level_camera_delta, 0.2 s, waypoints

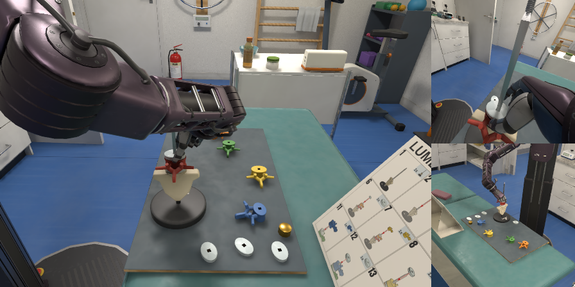R -83 341 514, -47 88 -4, -8 0 100, 27, tips 12 12 104, 13 66 105, 6 36 62, -8 34 55, -18 33 50. Base. Camera 525, 1 53 85, 100 -2 0

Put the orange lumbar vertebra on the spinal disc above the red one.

R508481500500500500501t500500500i500500500m500500500r500500500l500500500 B500500500
